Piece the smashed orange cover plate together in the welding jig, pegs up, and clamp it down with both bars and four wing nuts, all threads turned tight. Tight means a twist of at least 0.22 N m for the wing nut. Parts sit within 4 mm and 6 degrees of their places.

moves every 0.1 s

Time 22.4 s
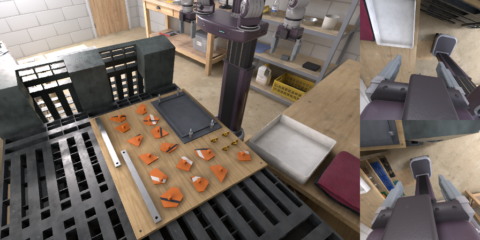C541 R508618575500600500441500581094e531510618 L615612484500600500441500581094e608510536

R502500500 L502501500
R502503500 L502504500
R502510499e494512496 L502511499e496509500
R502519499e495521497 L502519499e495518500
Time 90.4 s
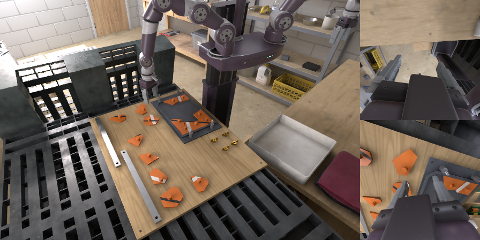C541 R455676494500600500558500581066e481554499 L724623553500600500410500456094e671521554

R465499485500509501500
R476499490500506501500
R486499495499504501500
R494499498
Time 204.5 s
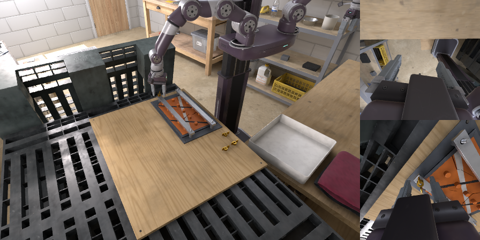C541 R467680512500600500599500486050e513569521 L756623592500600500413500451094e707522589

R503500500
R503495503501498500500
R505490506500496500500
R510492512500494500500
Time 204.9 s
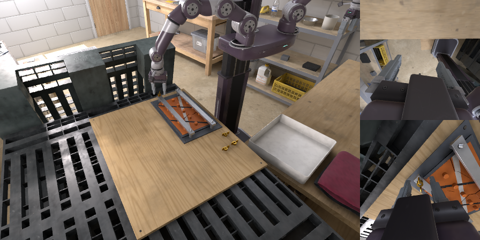C541 R468677514500600500600500490050e514567522 L756623591500600500413500451094e706522589

R515497517500492500500
R519500516500489500500
R520500510500487500500
R520500501501486500500
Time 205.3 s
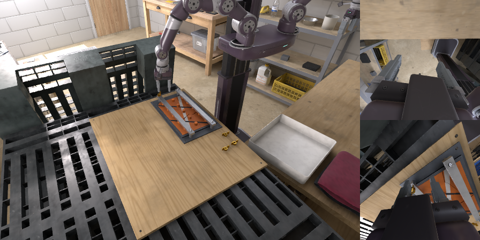C541 R475677519499600500600501507051e516562525 L756623592500600500413500451094e706522589

R519500492501486500500
R516500483500487500500
R510500478500487500500
R503500477500486500500
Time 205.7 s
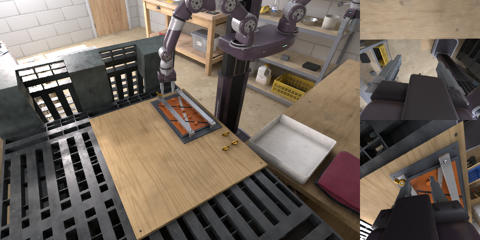C541 R479677512499600500596501526050e518561521 L756623592500600500413500451094e707522589

R495500480500486500500
R487500489500486500500
R483500498500487500500
R480500508499487500500
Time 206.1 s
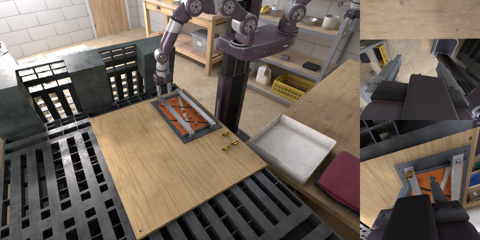C541 R474677509500600501589499545049e516564519 L756623592500600500413500451094e706522589

R479500516499486501500
R483500523500486501500
R489499527500487501500
R498499525500487500500
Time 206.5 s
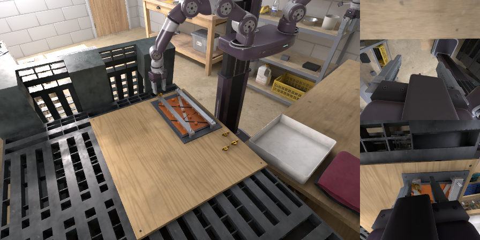C541 R466677519499600500578500562050e513566525 L756623592500600500413500451094e706522589

R507499520500487500500
R515500512501487500500
R520500504501487500500
R523500495501486500500
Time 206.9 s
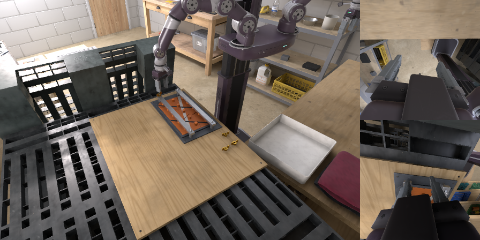C541 R472677523499600500565500576051e514563528 L756623592500600500413500451094e707522589

R522500488500486500500
R518500483500487500500
R510500480500487500500
R499500482500486499500
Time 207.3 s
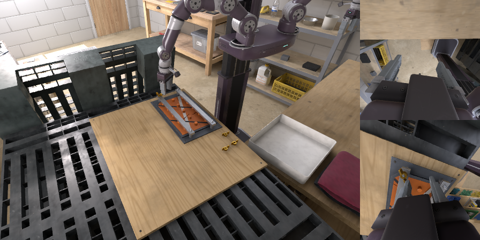C541 R477677517499600500550500586050e517561524 L756623592500600500413500451094e707522589

R489500486500486499500
R479500493500487500500
R474500498500487501500
R473500505500486501500
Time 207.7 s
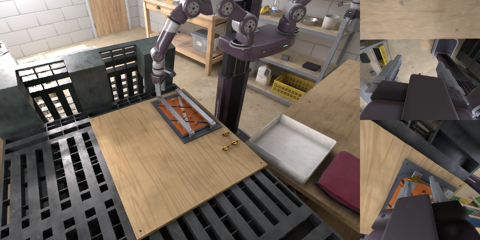C541 R468678514500600501529499596050e514566522 L756623592500600500413500451094e706522589

R474500512499486501500
R482500517499487501500
R491499518500487501500
R504499517500487501500
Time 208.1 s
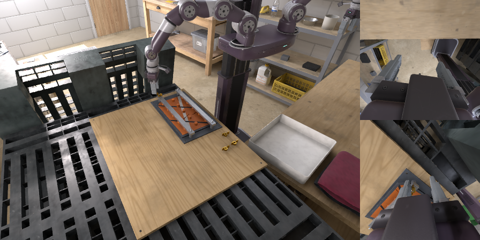C541 R461678521500600500509500600051e511570527 L756623592500600500413500451094e706522589

R513499515500487501500
R522500510501487501500
R526500504501487500500
R526500497501486499500
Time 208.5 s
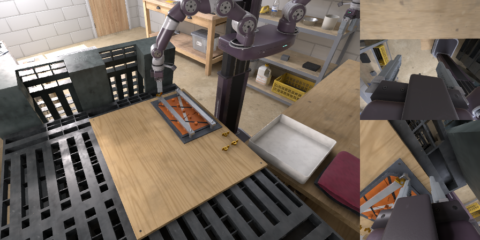C541 R469678524500600500490500600050e513565529 L756623592500600500413500451094e707522589

R520499490500486500500
R510500484500487500500
R501501481500487499500
R491501479500486499500
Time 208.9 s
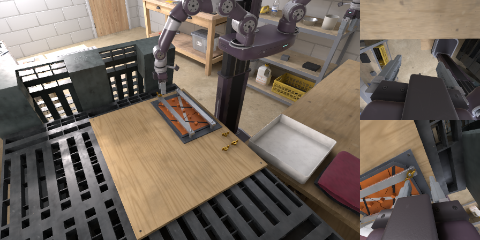C541 R471678519500600500473500596049e515564525 L756623592500600500413500451094e706522589

R482500480500486500500
R475499485500486501500
R473499491499487501500
R477500500499487501500
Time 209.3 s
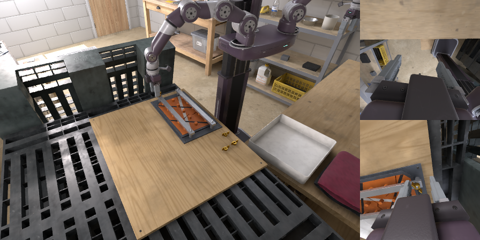C541 R460678513500600501452500588050e512571522 L756623591500600500413500451094e706522589

R483500508500487501500
R492499514500487501500
R500499518500487501500
R510499519500487501500
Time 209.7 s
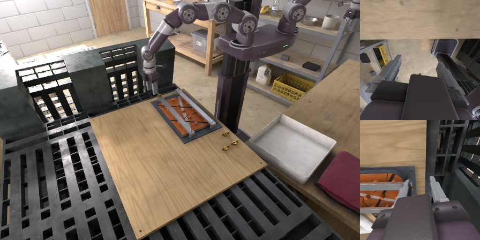C541 R457678518500600500438500578051e510574525 L756623591500600500413500451094e707522589

R517500518500486501500
R522500513500486500500
R523499504500487500500
R519499493501487500500
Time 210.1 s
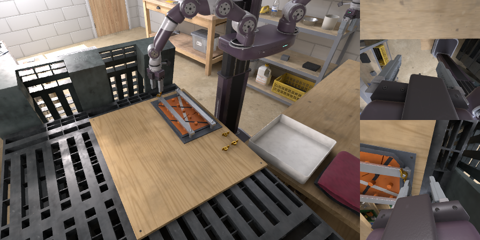C541 R464677522499600500422499562049e512568528 L756623592500600500413500451094e707522589

R515500484501486500500
R511501478500487499500
R507500476500490499500
R504500481500493500500
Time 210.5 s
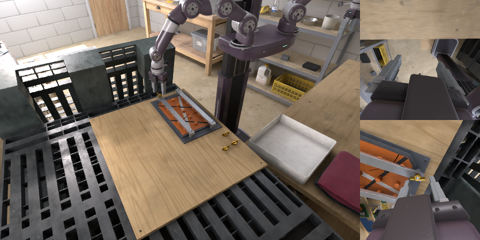C541 R467678515500600500413499549050e514567523 L756623592500600500413500451094e707522589

R502500487500492500500
R502502494500478500500
R502503498500461500500
R502505500500452500500
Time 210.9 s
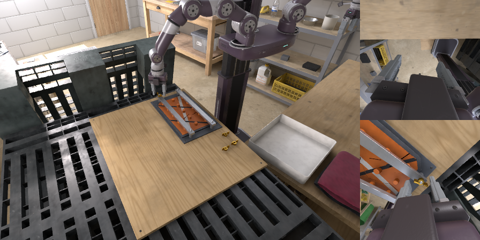C541 R467679511500600501400500510050e514568521 L756623592500600500413500451094e706522589

R502506501500452500500
R503505501500463500500
R503503500500476500500
R502501500500488501500
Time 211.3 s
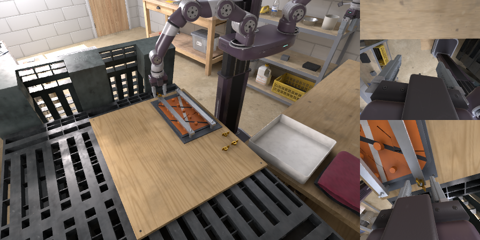C541 R467681512500600501407500463050e513570521 L756623592500600500413500451094e706522589

hold
hold
hold
hold
R501500499500500500482
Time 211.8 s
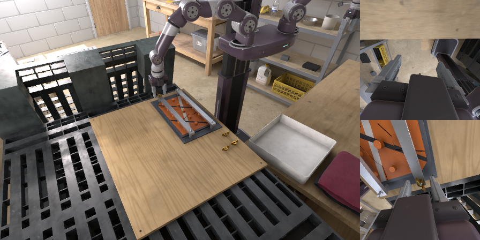C541 R467681512499600501408500462050e513570521 L756623592500600500413500451094e706522589

R500501500500500500460
R501501500500500500460
hold
hold
R502500500500504500500
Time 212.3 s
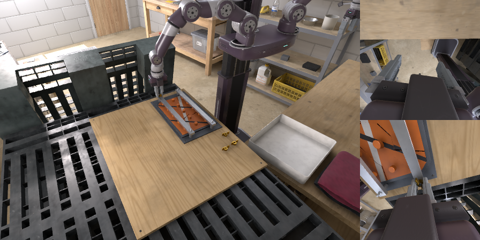C541 R467681512500600500408500462017e513570521 L756623592500600500413500451094e706522589

R502500500500522500500
R502501500500543500500
R502501500500553500500
R502501500500555500500
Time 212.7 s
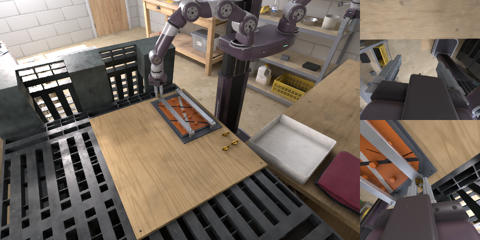C541 R467681512500600500401500512017e513570521 L756623592500600500413500451094e706522589

R502501500500555500500
R502501500500555500500
R502501500500555500500
R502501500500555500500
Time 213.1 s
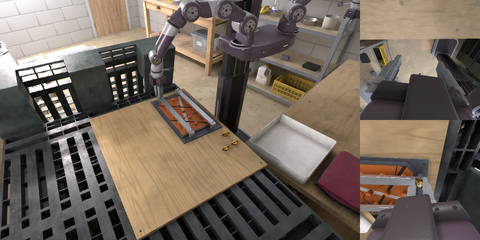C541 R467681512500600500440500580017e513570521 L756623592500600500413500451094e706522589

R502501500500555500500
R502501500500555500500e493506501 Le490495502
R502501500500555500500
R502501500500555500500
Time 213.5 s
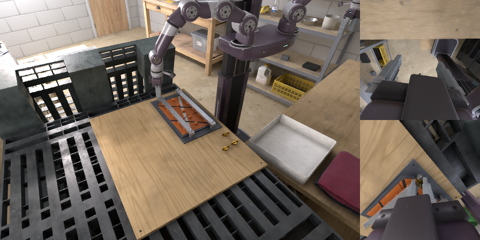C541 R467681512500600500516500599017e512570521 L756623592500600500413500451094e706522589

R502501500500555500500
R502501499500555500500
R502501499500556500500
R502501499500555500500
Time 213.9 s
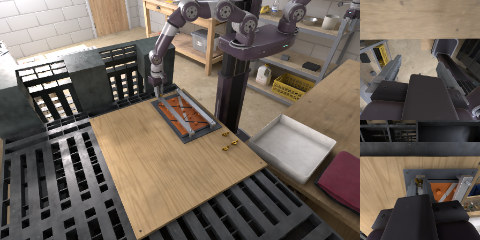C541 R467681512500600500583500556017e512570521 L756623592500600500413500451094e706522589

R502501499500555500500
R502501499500553500500
R502501499500544500500
R502501499500533500500
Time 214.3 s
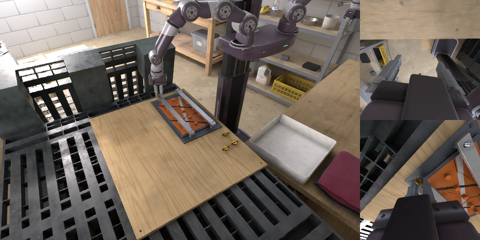C541 R467681512500600500599500487017e512570521 L756623592500600500413500451094e706522589

R502501499500520500500
hold
hold
hold
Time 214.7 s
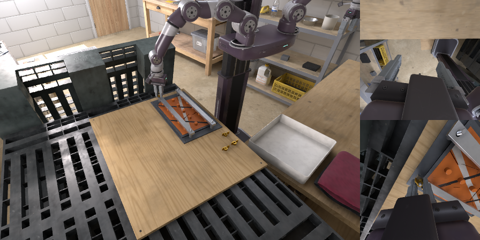C541 R467681512500600500596500472018e512570521 L756623592500600500413500451094e706522589

R502501499500502501532
hold
hold
R502499500500501500500
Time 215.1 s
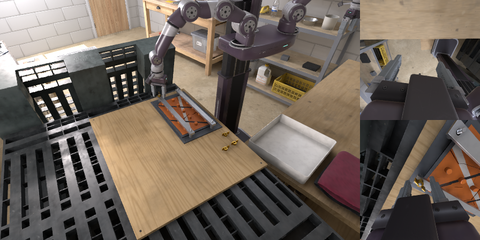C541 R467681512499600500596501471050e513570521 L756623591500600500413500451094e706522589

hold
hold
hold
R503494499500499500500
R505487497500498500500
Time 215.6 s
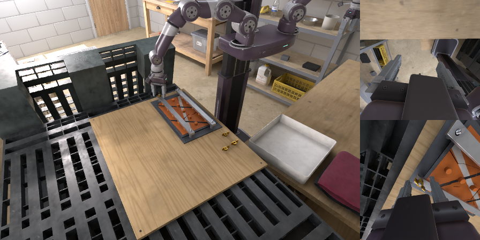C541 R467680512500600500596500471050e513569521 L756623592500600500413500451094e706522589

R510484492500494500500
R518485487500488500500
R527490479500481500500
R536497472500475500500
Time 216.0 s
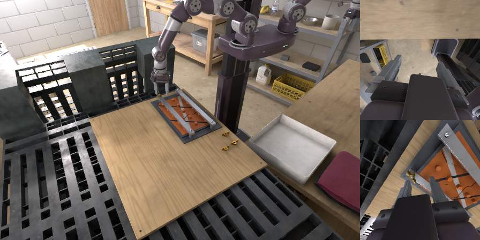C541 R473675506499600500599501487050e517562518 L756623592500600500413500451094e706522589

R544500465500469500500
R551501460500464500500
R555500457500462499500
R556500455500460499500
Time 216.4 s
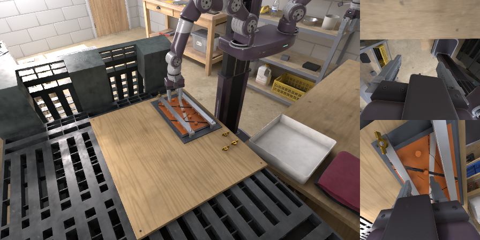C541 R492675490499600500593501536050e526557506 L756623591500600500413500451094e706522589

R556501455500459499500
R557501455500459500500
R557501455500460500500
R557500454500460499500
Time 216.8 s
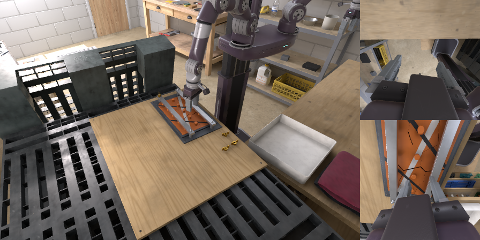C541 R515675470498600500557501582050e540555491 L756623591500600500413500451094e706522589

R557501454500460499500
R556501455499460499500
R554502458499462499500
R549503461500466499500
